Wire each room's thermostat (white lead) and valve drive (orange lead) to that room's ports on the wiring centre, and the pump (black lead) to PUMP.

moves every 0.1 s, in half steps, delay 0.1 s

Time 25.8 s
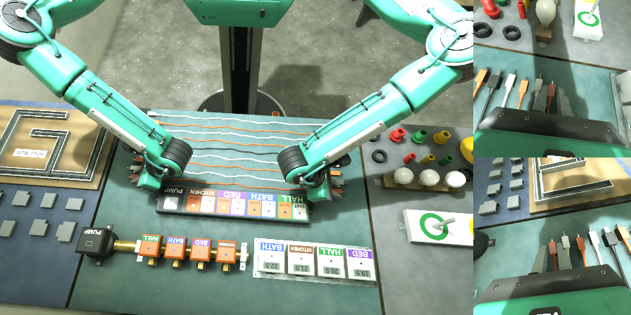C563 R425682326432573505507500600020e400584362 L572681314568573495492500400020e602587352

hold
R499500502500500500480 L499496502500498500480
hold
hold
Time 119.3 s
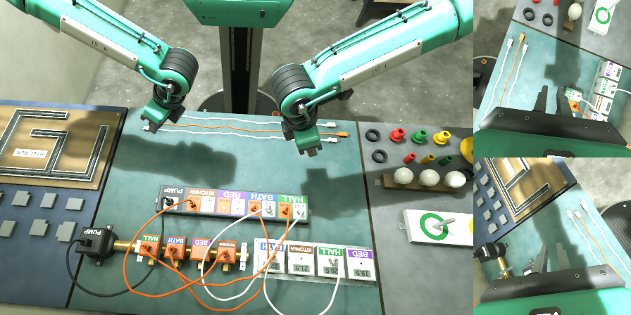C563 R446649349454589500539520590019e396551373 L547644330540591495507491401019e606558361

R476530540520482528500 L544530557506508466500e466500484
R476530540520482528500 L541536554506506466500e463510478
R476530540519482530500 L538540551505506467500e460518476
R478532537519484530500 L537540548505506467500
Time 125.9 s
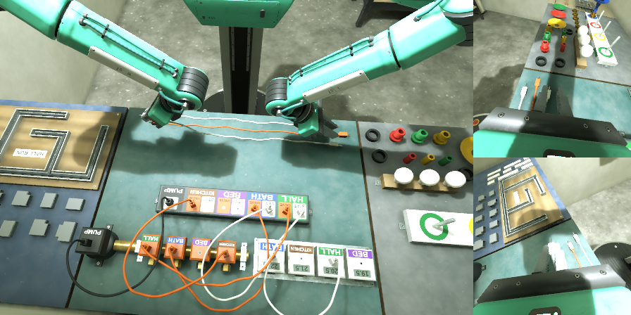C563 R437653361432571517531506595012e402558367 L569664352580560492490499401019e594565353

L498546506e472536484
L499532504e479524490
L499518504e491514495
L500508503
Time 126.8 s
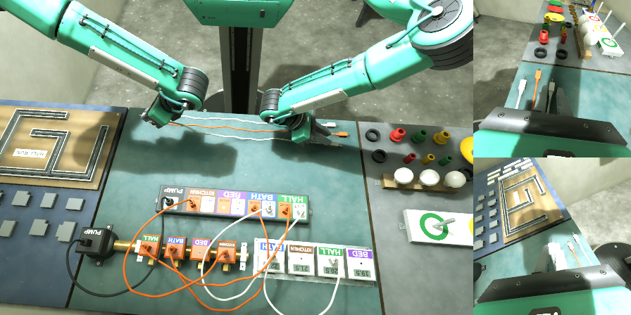C563 R437653361432571517531506595012e402558367 L569674353581558489487500401019e587575349

L523518498
L527526497
L521524497e517526502
L513518501e517526502
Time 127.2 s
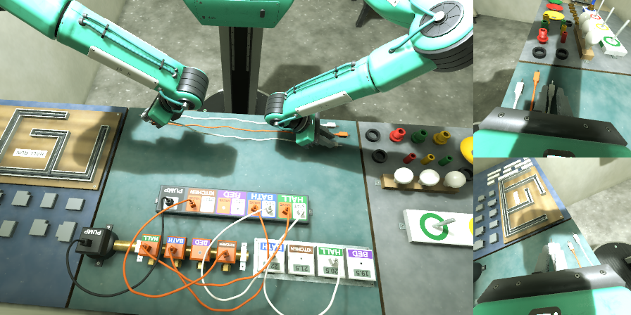C563 R437653361432571517531506595012e402558367 L573678353581558488486500401019e589577349

L506510502e514524502
L502506501e514522502
L502502501e511516502
hold
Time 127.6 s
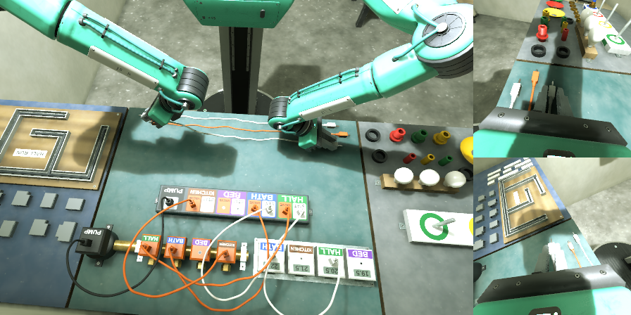C563 R437653361432571517531506595012e402558367 L575681352581558488486500401019e593581350

hold
L500498500498500499481
hold
hold
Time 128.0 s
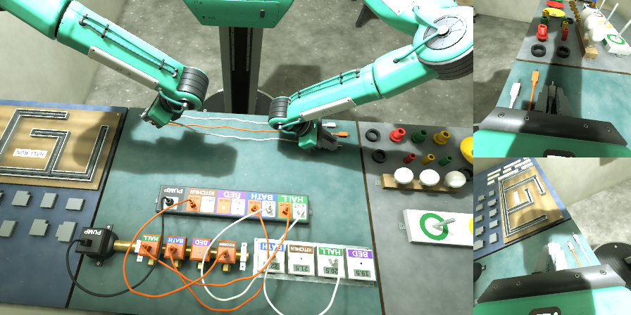C563 R437653361432571517531506595012e402558367 L575681352581557488486500401012e594582350

L500498503
R500496503 L500496503
R502488501 L497488503
R506476500 L495474503
R511456496498504499500 L490450502500498503500
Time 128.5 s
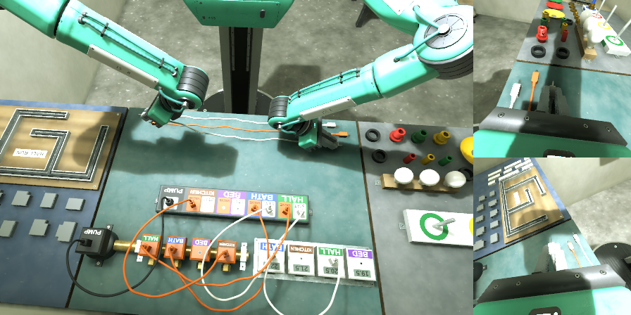C563 R437652361432571517531506595012e402558367 L575680352581557488486499401012e594582350

R518436492497508495500 L489430498499494507500
R527424481494516489500 L488414487498486514500
R532422469492524485500e487464524 L488408477499480520500
R534426461490528481500e489468522 L492412461499476526500
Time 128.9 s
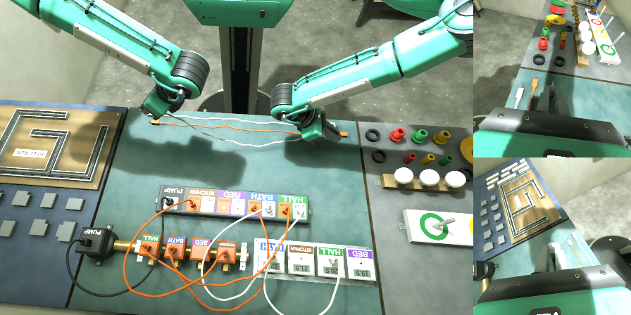C563 R441639357438575521539507592012e400552371 L572664350577563493493498400012e599572353

R534432461489530480500 L498422451499474528500
R535434459490530478500 L502428440501472530500
R537436458490530478500 L503428436502472528500e547474538
R542442452490530478500 L504426432502476528500e536480532
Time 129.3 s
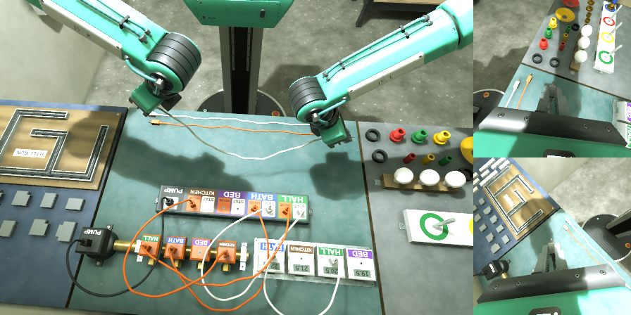C563 R449624348455585527559506580012e397546375 L572648339562578507513499401012e613562363

R549450447490528475500 L505424430501478530500e530488526
R556464442490524475500 L506422429502478531500e524492521
R561478439488522477500 L506422429502482531500e514492515
R565490437486520477500 L505422427499486531500e508494509
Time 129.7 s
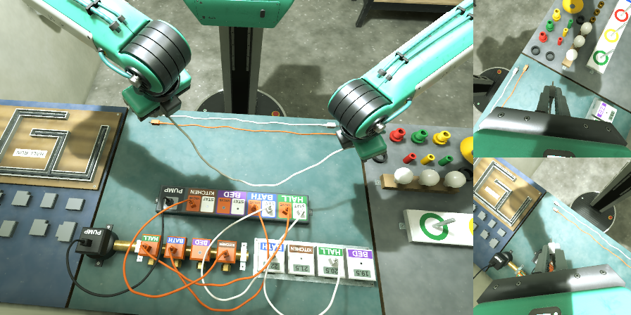C563 R460615336476593527574500567012e398545375 L573632324541589518529506404012e620558370

R567494439483518477500 L503424426497488531500e500496503
R569496438480514477500 L503430418495490533500e494502495
R571496437477512477500 L502442409493492536500e488512484
R569496438473510479500 L500462405490496536500e483518477
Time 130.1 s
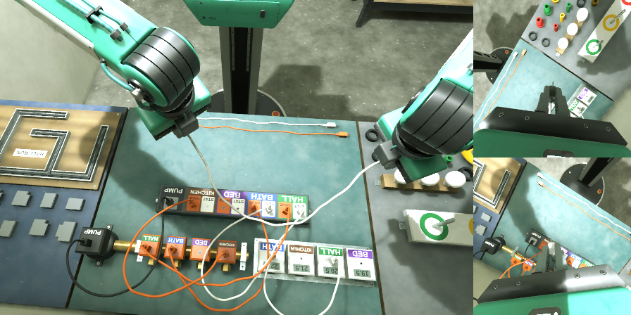C563 R476614320497599515582494557012e406547370 L575616304513597518535513407012e621558370

R568496440470510479500 L497478402487498536500e478524473
R566496446469508481500 L498490405483498535500e480532472
R562498450468508482500 L498496411481498534500e481534476
R559504453465508483500 L498498416478498534500e484536476
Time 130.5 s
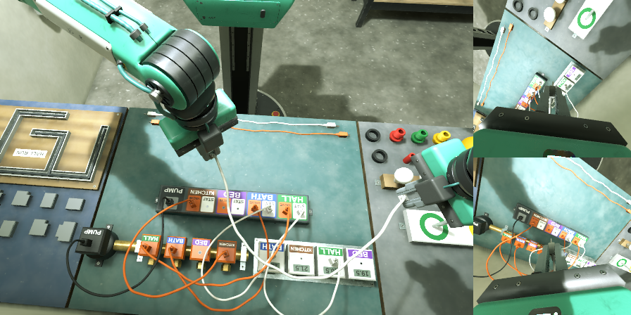C563 R489613309509600497585494553012e410548368 L575613286490599510533513406012e619562367

R551514460463506484500 L498502424478498534500e487538478
R536534471465506485500 L498518432477496533500e496544483
R523554483464508487500 L498536445477496533500e508552488
R508572494462510486500 L500560466477496533500e533564508
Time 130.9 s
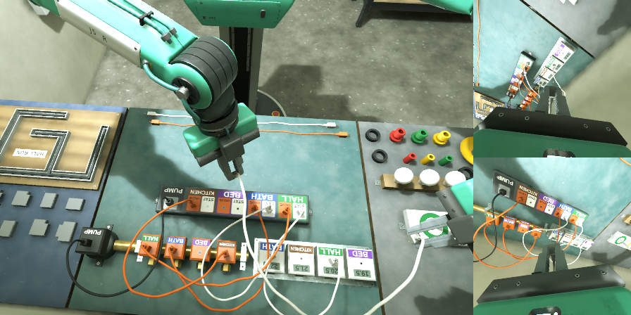C563 R499618301518594471587498549012e413548368 L575615270466594495532506406012e617569363

R500582506465508485500 L502582486478494531500e547570517
R498594511474506488500 L503600500483494525500e542572518
R498600509482504493500 L502608504488496516500e528568514
R497604503 L497612503495500509500e507564501
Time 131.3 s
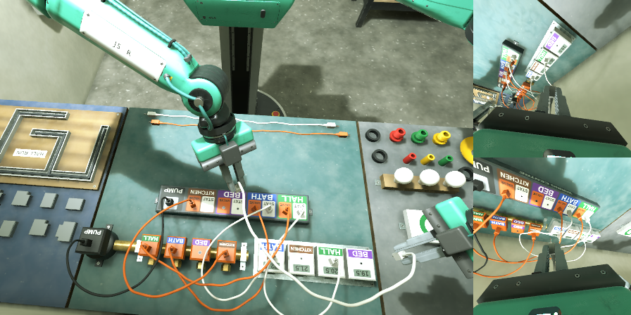C563 R500639301524583449590500544012e412551366 L576636266447583480535500406012e627585368

R496604502497502497500 L496610502497500503500e495554493
R496594502 L495598503
R496576505500500500500e500568476 L496578505
R497554503e493566481 L499556504
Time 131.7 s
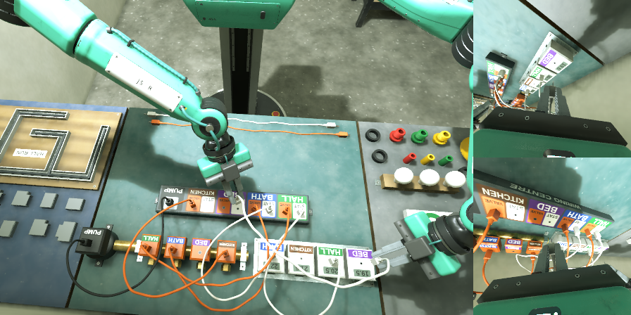C563 R500658301525582448590500543012e413561362 L576655266446582479535500406012e627593367

R497538503 L499540504
R497524503 L497526503
R499510502 L499510502
hold
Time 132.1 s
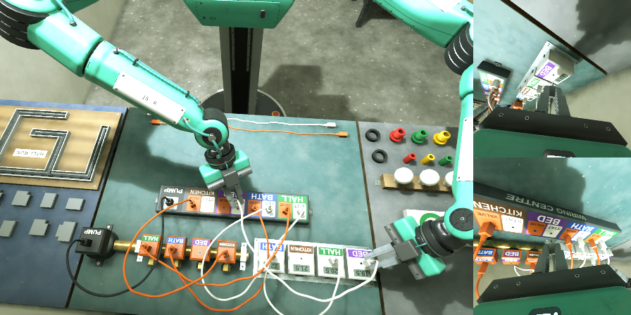C563 R500666301525582449590500543012e412571359 L576664266446582479535499406012e626598367

L497498503
R497498503 L497498503
hold
hold
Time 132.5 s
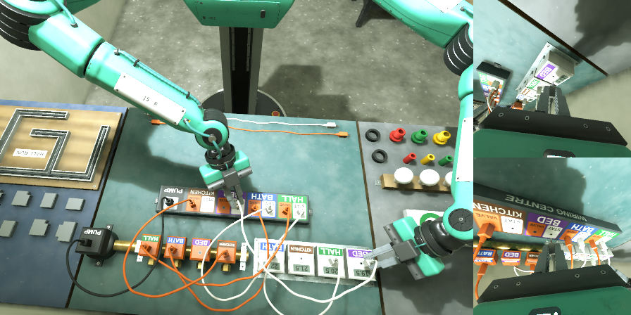C563 R499666301525582449590500543012e412571359 L576664266446582479535499406012e626598367

hold
hold
hold
R497498503 L497496503
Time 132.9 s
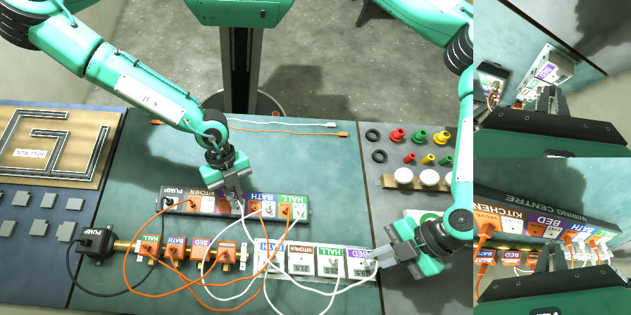C563 R499666301525582449590500543012e412571359 L576664266446582479535499406012e626598367

hold
L497496503
R497498503
hold
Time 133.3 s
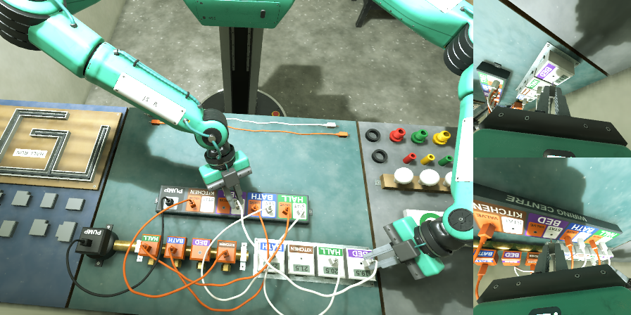C563 R499666301525582449590500543012e412571359 L576664266446582479535499406012e626598367

hold
hold
hold
R502504501497500497500 L500504506500500503500
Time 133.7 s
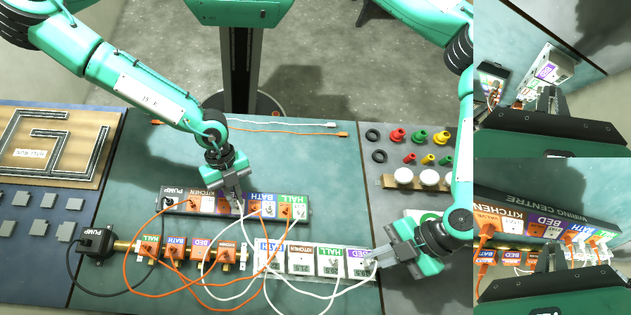C563 R499666301525582449590500543012e412571359 L576664266446582479535499406012e626598367

R503510503494500498500 L500514506
R502514501 L502516504500500503500
R499514502498500499500 L499514502
R497516503 L497516503
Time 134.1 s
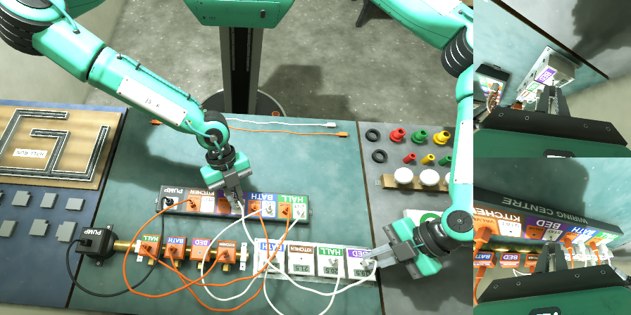C563 R500668301525581447590500543012e412574359 L577667266445581480535500406012e626600367

R497518503 L496518505
R499520502 L497520503
R499524502 L497522503
R499528502 L497526503
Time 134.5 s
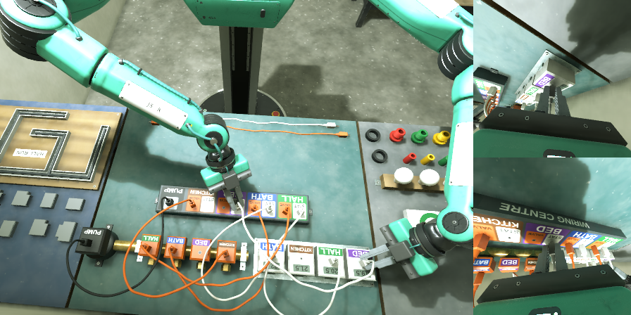C563 R500672301526580446590500543012e412578358 L576670266444580479535500406012e626603366

R499528502 L497528503
R499528502 L497528503
L497526503
R499520502e514502496 L497520503
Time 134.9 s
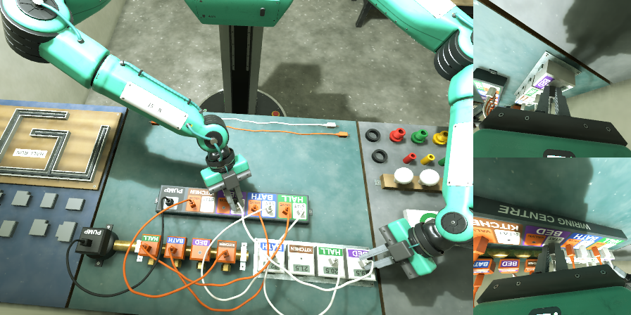C563 R500672301527579445590500543012e411580358 L576671266444580478535499407012e625604366

R499514502 L497512503
R499506502 L497506503
R499500502 L497500503
R499496502 L499496504
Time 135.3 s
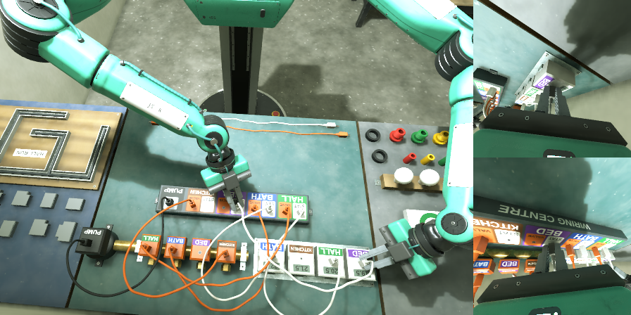C563 R500672301526580446590500543012e412578358 L576671266444580479535500406012e625604366

R499494502 L499494504
hold
hold
hold
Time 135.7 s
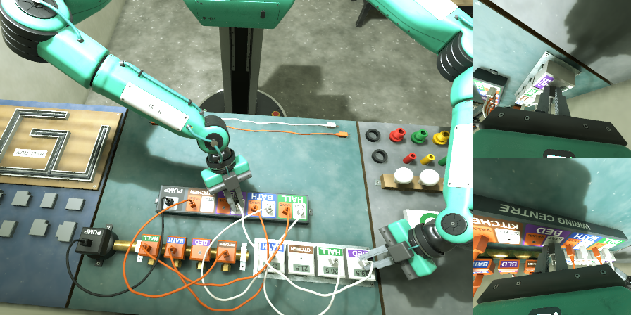C563 R500672301526581447590500543012e412577358 L576671266445581480535500406012e626603367

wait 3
R497496503
hold
hold
R497496503500500500500
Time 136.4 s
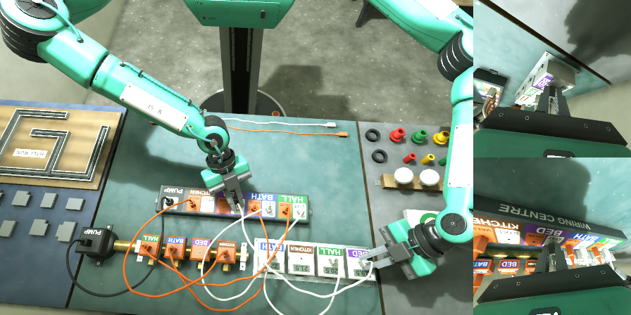C563 R500672301526581447590500544012e412577358 L576671266445581480535500406012e626603367

R497496503500500500510 L499494504500500500510
hold
R499498504
R496494507 L502492504
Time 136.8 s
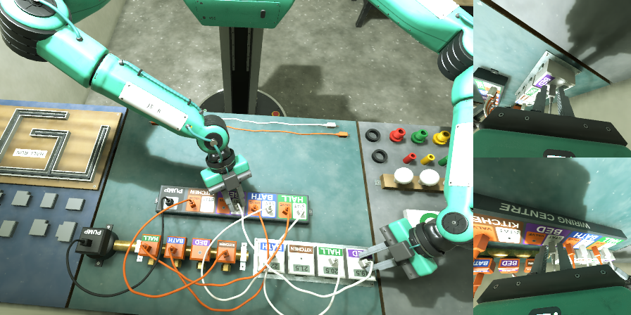C563 R500672301526581447590500544022e412577358 L576670267445581480535500406022e626603367

R493482515498500499500 L510480506
R486462525 L525456514
R481446537499500502500 L533436523500500497500
R475430544503496508500e483430522 L531420535501502490500
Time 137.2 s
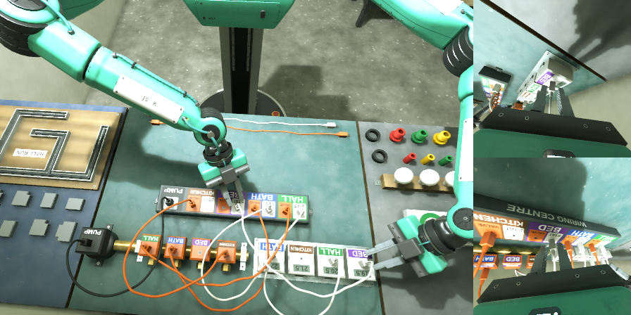C563 R498665305526580446590500544022e407573360 L581663269445581480535500406022e630599370

R471426549511490518500 L519414545503504481500
R468430546517486523500e506444518 L508420552504506474500e520436520
R467442541519484527497e510428525 L501436554505508470497
R464450538520482528500 L495456557505508467500
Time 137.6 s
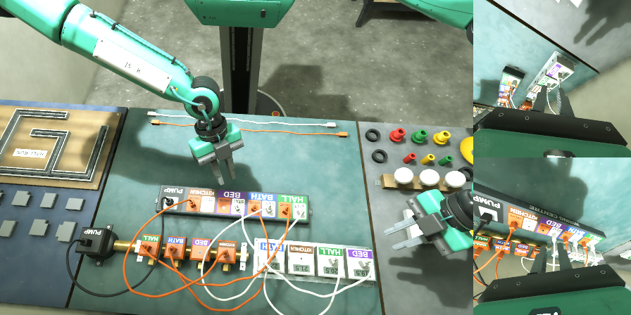C563 R493652314519587455586507550022e405560365 L584648277456588482532497405021e636590375

R465452541521482531500 L496474565506506466500
R462466549522484530500 L495486573506506466500
R457478553520484528500 L491494574506508466500e504466511
R451490556519482530500 L490498576506508466500
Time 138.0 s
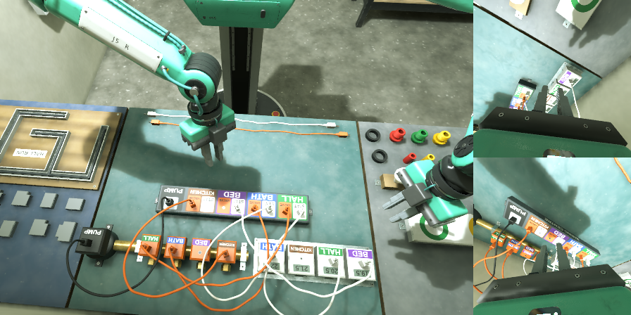C563 R485644323504595470576516562019e407548370 L583643291479597487526493404019e639581379

R449494556519482530500 L491498574505508467500
R450498557519484530500e509484505 L494500574505508467500
R451498556519484530500e512484505 L495500575508506467500
R451498556519484530500e513488503 L492498576508506467500
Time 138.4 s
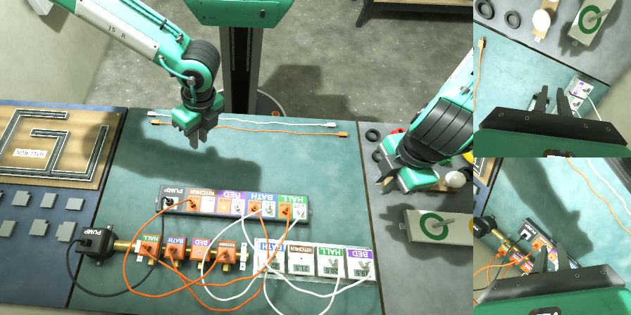C563 R475643334486598483563522574019e406543372 L582643306503600491519491402019e640575382

R451500556520484528500e511492502 L491496574505508467500
R450500555520484528500e513492501 L491496574505508467500
R450502555519482530500e517494499 L494496574506506466500
R451508553519482530500e522498493 L494500574506506466500
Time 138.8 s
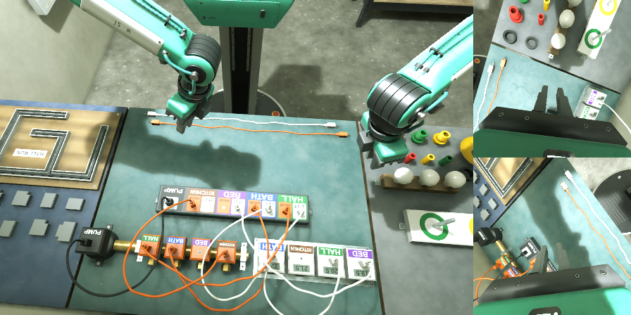C563 R465643346467594494549522584019e408540374 L581643322526596494512491401019e638571382

R454518553521484531500e522512484 L494504574506506466500
R455526548521484531500e511538472 L494512571506506466500
R458532545519482530500e513544469 L492520567506508466500
R459534541519484527500e516548469 L492528562506508468500
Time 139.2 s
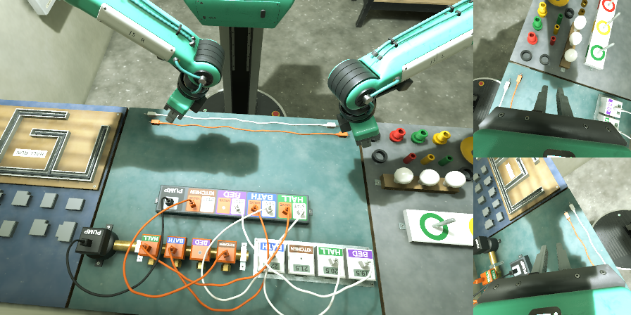C563 R455648356448585502533518593019e412543371 L580645336549587496505492400019e633567377

R460536542519484530500e515558465 L494536561506506468500
R463536542519484530500 L497538558505506467500
R463538539519482530500 L495538557506506466500
R464546538519484527500 L494546559505506467500
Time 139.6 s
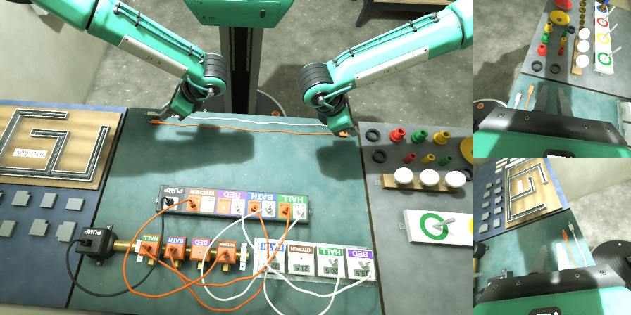C563 R447655365430572505518510598019e415553364 L579653349568573495498496400019e623568368

R464558538517484526500 L492560562506506468500e425546440
R471564533513488519500 L492566552504504477500e431556451
R479562524506492511500 L493568536502502489500e448556465
R487550515503498505500 L496556523501500496500
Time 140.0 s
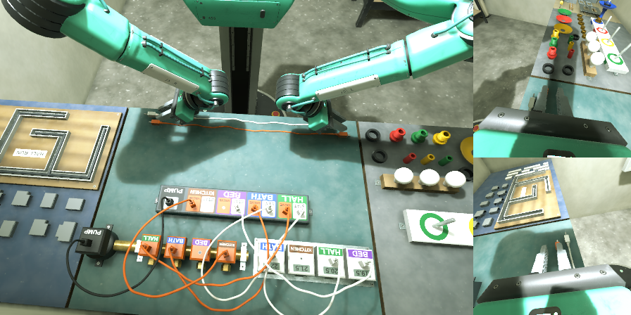C563 R440670372419558505506500600019e426567357 L577667360581558495494500400019e606580355

R494536510 L498538514
R498520506 L498522509
R499510504 L497510503
L499504502
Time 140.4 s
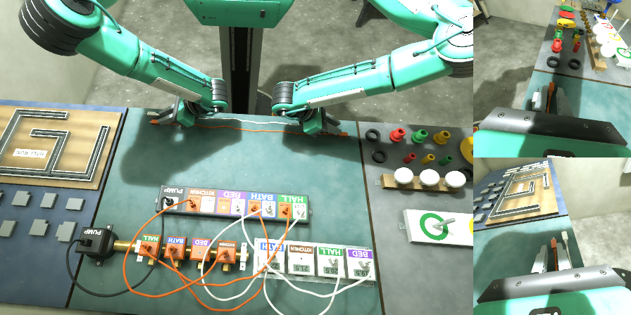C563 R440675373418557505506500600019e427572356 L577673362582557495494500400019e604585353

hold
hold
hold
hold
R492502503498502499500e486508501 L507502504
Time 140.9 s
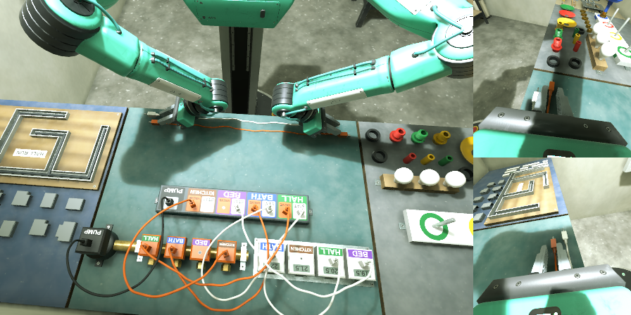C563 R440675373418557505506500600019e427572356 L577674362582557495494500400019e604585353

R483508504500504500500e470520501 L517508502500502500500
R475518507500504500500e457536500 L524518500
R471526506e463534500 L527526500
R476524506500502500500 L523526501
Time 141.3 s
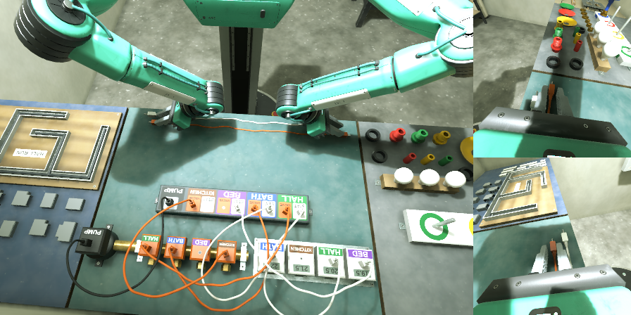C563 R436678374418557507509500600019e422576356 L581677362582557495493500400019e606586354

R486518504 L514518502
R493510502 L507510501
R496506502 L504506501
hold
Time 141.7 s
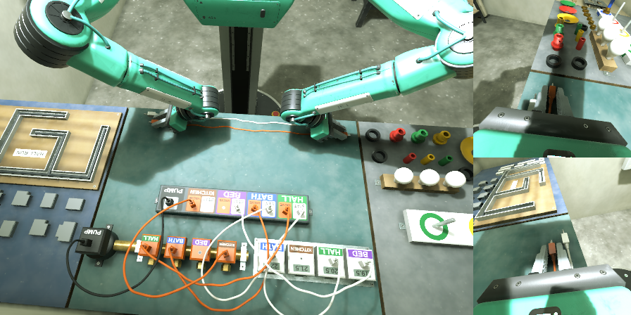C563 R433682374418557508509500600019e419580356 L584681361582557494493500400019e608588355

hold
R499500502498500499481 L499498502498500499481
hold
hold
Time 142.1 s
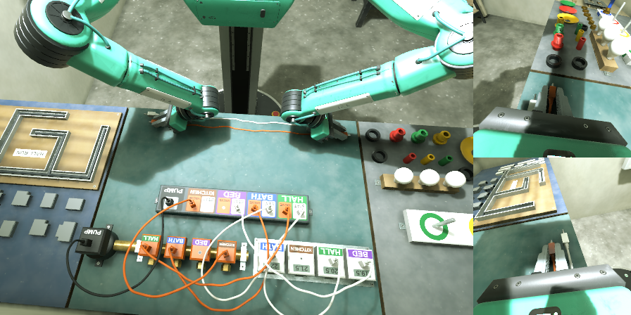C563 R433682374418557507509500600012e419580356 L584681361582557494493500400012e608588355

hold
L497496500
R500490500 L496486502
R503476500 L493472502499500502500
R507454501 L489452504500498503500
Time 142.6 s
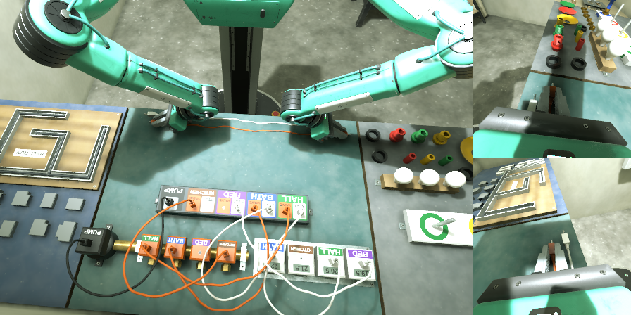C563 R433680374419558507509500600012e419579356 L584679361582557494493500400012e608588355

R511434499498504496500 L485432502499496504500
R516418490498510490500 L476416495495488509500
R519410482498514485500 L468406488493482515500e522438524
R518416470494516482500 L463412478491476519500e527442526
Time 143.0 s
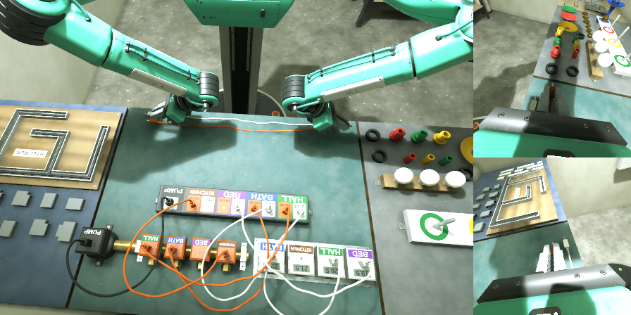C563 R436666372422562510514501599000e414569359 L580664360579562497499497400012e612579358

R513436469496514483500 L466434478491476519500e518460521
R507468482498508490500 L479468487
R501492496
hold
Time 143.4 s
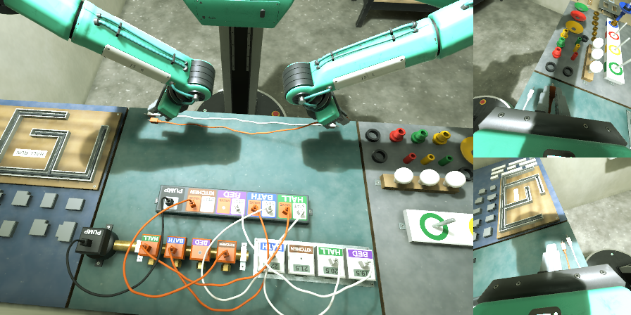C563 R439655367430570514522502598000e406559365 L574653357572570504512493401012e616570362

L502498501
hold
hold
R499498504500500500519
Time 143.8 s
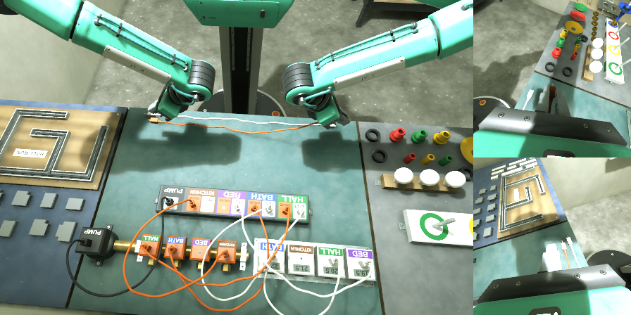C563 R439655367429569514522502598000e406559365 L574653357572569504512493401012e616570362

R500498516502498504500
R499502528502494510500
R500536534504490517500
R499570531504488520500
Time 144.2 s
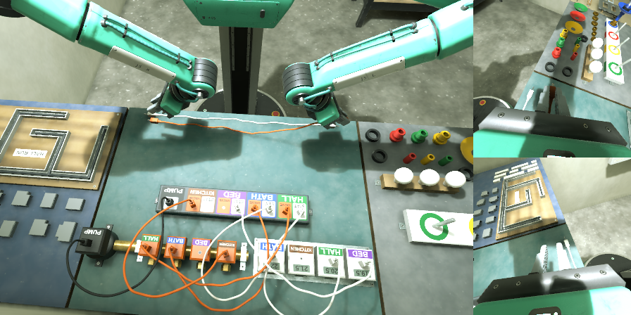C563 R439656371426566513519502598019e408559364 L574653357572569504512493401012e616570362

R497580524505488515500
R498568514503492508500
R499550510502498504500
R499532507
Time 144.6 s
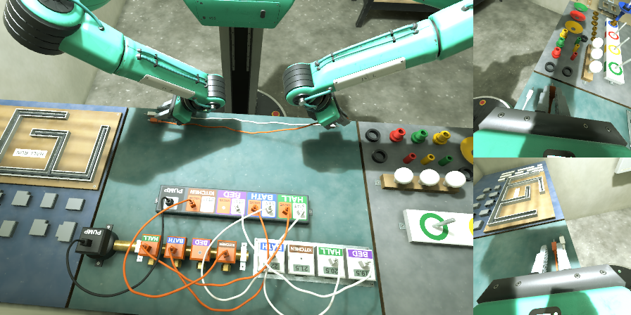C563 R439672375419557510512500599019e419573357 L575654356572569504512493401012e616570362

R499516504e508510497
R499506502
R499502502
hold
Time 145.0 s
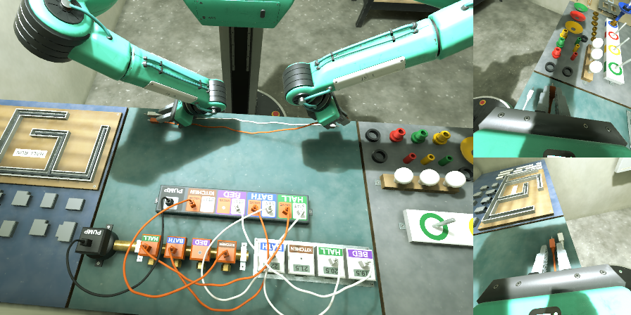C563 R439675375419557510512500599019e421576356 L575653357572569504512493401012e616570362

L497498503
hold
hold
R499504502
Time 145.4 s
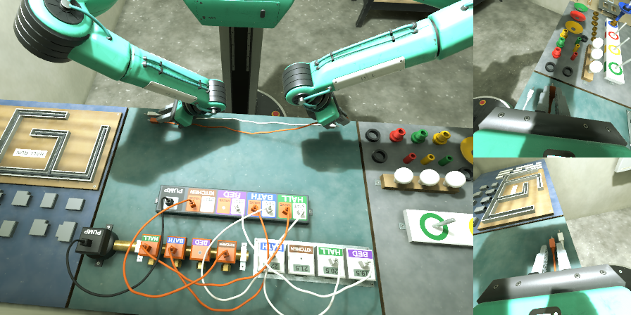C563 R439675375419557510512500599019e421576356 L574653357572569504512493401012e616570362

R497510500
R496518499500502500500
R493524499
R489522501
